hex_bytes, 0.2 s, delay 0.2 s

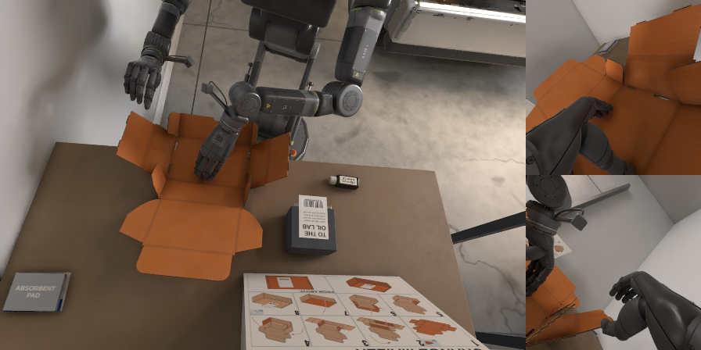R -252 639 496, -13 40 -91, 17 -89 -42, 44, tips 15 18 124, 21 76 126, 4 76 125, -13 77 122, -27 80 110. L -80 754 392, -12 99 2, 53 4 85, 96, tips 15 12 122, 21 -105 125, 4 -105 125, -13 -105 122, -28 -103 103. Base. Camera 1570, 9 90 42, 99 -10 0

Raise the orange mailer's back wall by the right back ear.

82B8978119AB879828AE07FB7DE80C8007E08068007CC7F98007EE8007FE7F47FE800800800800800800000800800800800800800800800800800800800800800800800800800
